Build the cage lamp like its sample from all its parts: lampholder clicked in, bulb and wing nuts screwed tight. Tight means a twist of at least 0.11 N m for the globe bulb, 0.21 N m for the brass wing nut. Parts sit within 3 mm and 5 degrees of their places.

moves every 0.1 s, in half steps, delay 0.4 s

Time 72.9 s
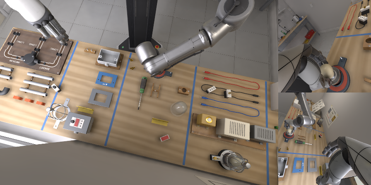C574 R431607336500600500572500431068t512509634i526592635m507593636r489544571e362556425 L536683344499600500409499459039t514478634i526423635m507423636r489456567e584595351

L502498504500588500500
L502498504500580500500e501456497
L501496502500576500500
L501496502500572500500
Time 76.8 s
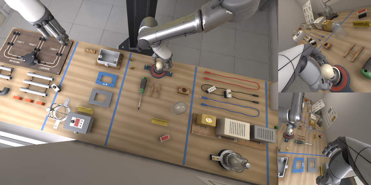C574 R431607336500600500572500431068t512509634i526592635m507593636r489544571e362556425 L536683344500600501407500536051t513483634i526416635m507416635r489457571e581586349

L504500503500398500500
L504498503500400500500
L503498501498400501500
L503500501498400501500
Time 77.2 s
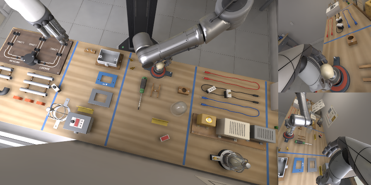C574 R431607336500600500572500431068t512509634i526592635m507593636r489544571e362556425 L536683344500600501408500460051t513483634i526416635m507416635r489457571e585596351

L504500503498402501500
L504500503498404501500
L503500501499414503500e565514529
L503498501499428503500
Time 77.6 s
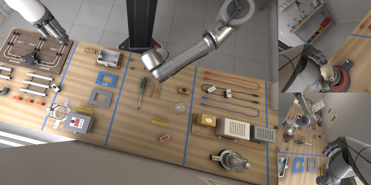C574 R431607336500600500572500431068t512509634i526592635m507593636r489544571e362556425 L536682344501600500463501407051t513483634i526416635m507416635r489457571e595604355

L502498504498448501500
L502498504498464501500
L501500502499482503500
hold
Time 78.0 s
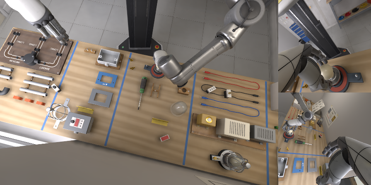C574 R431607336500600500572500431068t512509634i526592635m507593636r489544571e362556425 L536683344501600501530501405051t513483634i526416635m507416635r489457571e609608361

hold
hold
Lt500498500i500502500m500502500
Lt501495500i500505500m500505500
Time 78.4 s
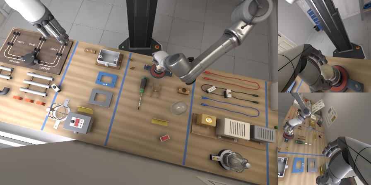C574 R431607336500600500572500431068t512509634i526592635m507593636r489544571e362556425 L536683344500600501551501414051t513483634i526416635m507416635r489457571e613609363

Lt501495500
Lt501495500i500505500m500505500
Lt501496500i500505500m500505500
Lt500501500i500505500m500505500
Lt500499500i500501500m499500500
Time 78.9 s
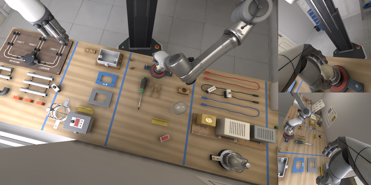C574 R431607336500600500572500431068t512509634i526592635m507593636r489544571e362556425 L536683344500600501551501414044t514480634i526420635m507420635r489457571e613609364

Lt500496499m500500499r500500499
Lr500499497
L504498503500514500500t501495500i499502500m500502500r500500497
L502498504500530500500r500499497
L501498502500548500500t500497500
L501498502500564500500
L501498502499580498500
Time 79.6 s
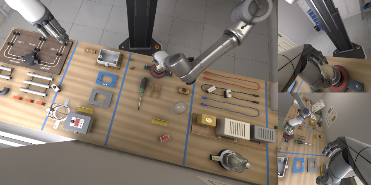C574 R431607336500600500572500431068t512509634i526592635m507593636r489544571e362556425 L536683344500600501549501413040t514478634i526422636m507421635r489456569e612608363

L501498502497594499500
L499498503500602500500
L500498504500604500500
L502498504499604498500
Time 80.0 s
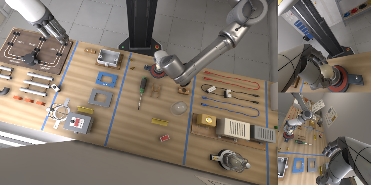C574 R431607336500600500572500431068t512509634i526592635m507593636r489544571e362556425 L536683344500600501511501401039t514478634i525423636m507422636r489456567e602606358

L501498502499606498500
L501498502500606500500
L502498504500604500500
L502498504498604501500
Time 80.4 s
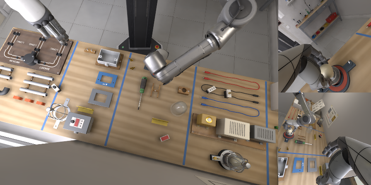C574 R431608336500600500572500431068t512509634i526592635m507593636r489544571e362556425 L536683344499600500439500420039t514478634i525423636m507423636r489456567e588599352

L501498502498602501500
L502498504500596500500
L502498504500588500500t499496499i500502499
L501498502500582500500t499496499
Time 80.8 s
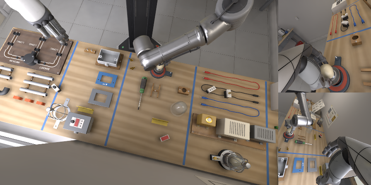C574 R431607336500600500572500431068t512509634i526592635m507593636r489544571e362556425 L536683344500600501401500487039t514478634i525423636m507423636r489456567e582590350

L501498502498576501500t499496499
L502496504498572501500t499497500
L502496504500570500500t499497499
L504498503500568500500t499497499
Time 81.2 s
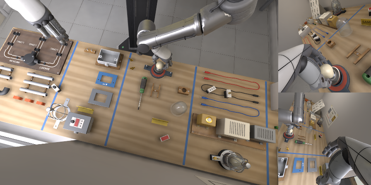C574 R431607336500600500572500431068t512509634i526592635m507593636r489544571e362556425 L536683344500600501416499555039t514478634i525423636m507423636r489456567e582581349

L504498503500566500500t499497499i500502500
L502496504501564502500t499496500
L502496504499560503500t499497500e523462507
L504498503499550503500t499497500m500502499
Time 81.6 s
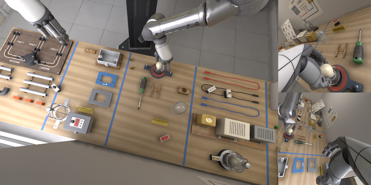C574 R431607336500600500572500431068t512509634i526592635m507593636r489544571e362556425 L536683344500600501458500591039t514478634i525423635m507422636r489456567e585573349

L501498502500536500500t499498499
L501496502500520500500t500499500i500501500m500501500
Lt500501500i500499500m500499500
hold
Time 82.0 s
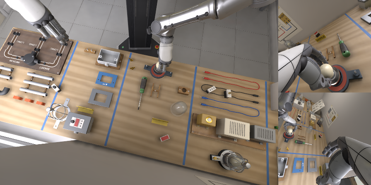C574 R431607336500600500572500431068t512509634i526592635m507593636r489544571e362555425 L536683344500600500504500600039t514478634i526422636m507422636r489456567e590566351

Lt500501500i500499500m500499500
Lt500501500i500499500m500498500
Lt500503500i500497500m500496500
Lt499505500i500494500m500494500r500500501
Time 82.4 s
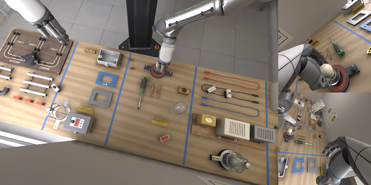C574 R431608336500600500572500431068t512509634i526592635m507593636r489544571e362556425 L536683344500600500517500599041t514479634i526421636m507421636r489456567e591564351

Lt499503500r500501503
Lm500498500
Lr500501503
hold
hold
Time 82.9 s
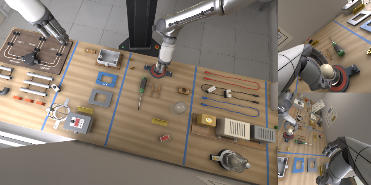C574 R431607336500600500572500431068t512509634i526592635m507593636r489544571e362556425 L536683344500600500517500599050t513482634i526417636m507416636r489456568e591564351

hold
L504500503500486500500
L504500503500470500500
L503500501500452500500
L500498500500436500500
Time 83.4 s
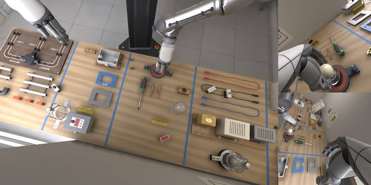C574 R431607336500600500572500431068t512509634i526592635m507593636r489544571e362556425 L536683344500600500517500599052t513483634i526415636m507415636r489457571e591564351

L501498502500420500500
L501500502499408498500e464550490
L501500502499402498500
L501500502500400500500
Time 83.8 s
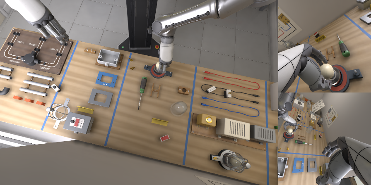C574 R431607336500600500572500431068t512509634i526592635m507593636r489544571e362556425 L536683344500600501482499598052t513483634i526415636m507415636r489457571e588570350

L502500504500398500500
L504500503500398500500
L503500501502398499500
L501500502502400499500
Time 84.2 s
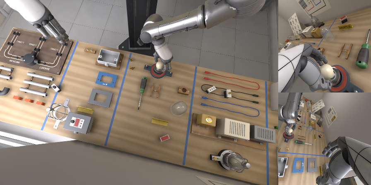C574 R430608336500600500572500431068t512509634i526592635m507593636r489544571e362555425 L536683344500600500421500561052t513483634i526415636m507415636r489457571e582581349

L501498502500400500500
L503498501500400500500
L504500503500400500500
L504500503498400501500
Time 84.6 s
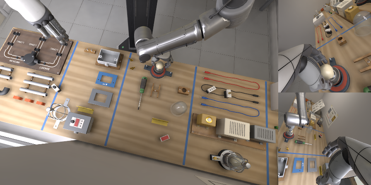C574 R431607336500600500572500431068t512509634i526592635m507593636r489544571e362555425 L536683344500600501401500488052t513483634i526415636m507415636r489457571e582592350

L503500501498400501500
L503500501500398500500
L504500503500400500500
L504500503498404501500
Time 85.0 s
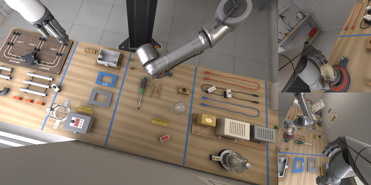C574 R431607336500600500572500431068t512509634i526592635m507593636r489544571e362555425 L536683344500600500437500422052t513483634i526415636m507415636r489457571e589602353

L504498503498416501500
L504498503499430503500e559510525
L501500502499446503500
L501500502498464501500
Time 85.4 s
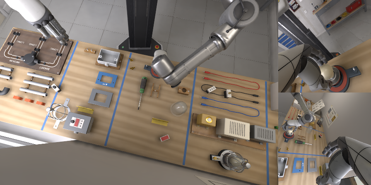C574 R431607336500600500572500431068t512509634i526592635m507593636r489544571e362555425 L536683344501600501508501400052t513483634i526415636m507415636r489457571e602608359

L501498502498482501500
hold
hold
Lt500498500i500502500m500503500
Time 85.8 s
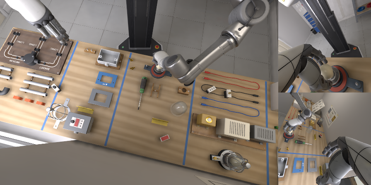C574 R431607336500600500572500431068t512509634i526592635m507593636r489544571e362556425 L536683344501600501549501413052t513483634i526415636m507415636r489457571e612610363

Lt501495500i500506500m500506500
Lt501495500
Lt501495500i500506500m500506500
Lt501496500i500506500m500506500
Lt500501500i500506500m500503500
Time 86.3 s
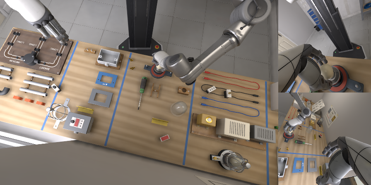C574 R431607336500600500572500431068t512509634i526592635m507593636r489544571e362556425 L536683344500600501551500414050t513482634i526416636m507417636r489457571e613610364

Lt500498499i500502499m500502499
Lt500496499r500500498
L503498501500502500500m500502499
L504498503500514500500r500500497
L502498504498528501500r500499498
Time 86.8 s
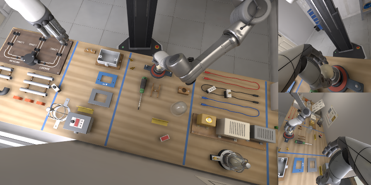C574 R431607336500600500572500431068t512509634i526592635m507593636r489544571e362556425 L536683344500600501551500414040t514479634i526423636m507423636r489457571e613610364

L501498502500548500500r500499498
L501498502500566500500
L501498502500582500500
L502498504500594500500
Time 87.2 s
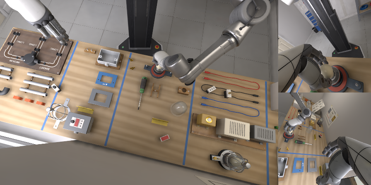C574 R431607336500600500572500431068t512509634i526592635m507593636r489544571e362556425 L536683344500600500541500409039t514478634i526423635m507422636r489457568e611609363

L502498504500600500500
L502498504499604498500
L502498504499604498500
L502498504499604498500
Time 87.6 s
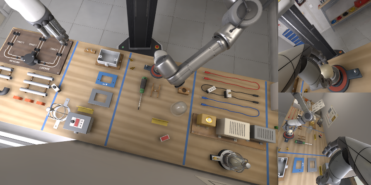C574 R431608336500600500572500431068t512509634i526592635m507593636r489544571e362556425 L536683344499600501483500401039t514478634i526423635m507423636r489456567e598606356

L502498504500604500500
L502498504500604500500
L502498504500604500500
L502498504498602501500
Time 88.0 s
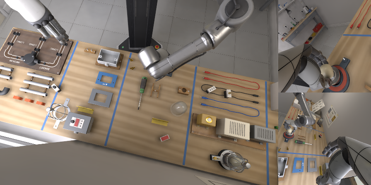C574 R431608336500600500572500431068t512509634i526592635m507593636r489544571e362556425 L536684344500600500419500442039t514478634i526423635m507423636r489456567e586598352

L502498504498596501500
L502498504500590500500
L502498504500582500500
L504498503500576500500
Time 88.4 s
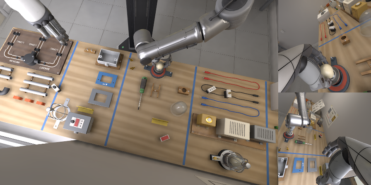C574 R431607336500600500572500431068t512509634i526592635m507593636r489544571e362556425 L536684344499600501401499515039t514478634i526423635m507423636r489456567e582589349

L504498503500572500500
L502498504498570501500
L502498504498570501500
L504498503501568502500
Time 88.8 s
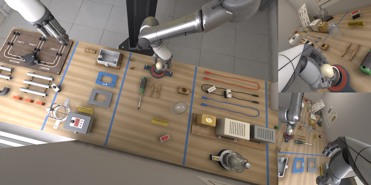C574 R431607336500600500572500431068t512509634i526592635m507593636r489544571e362556425 L536684344500600501430500571039t514478634i526423635m507423636r489456567e583580349

L504498503501564502500
L502498504501560502500
L502498504501550502500e519470507
L502498504500538500500t500498500
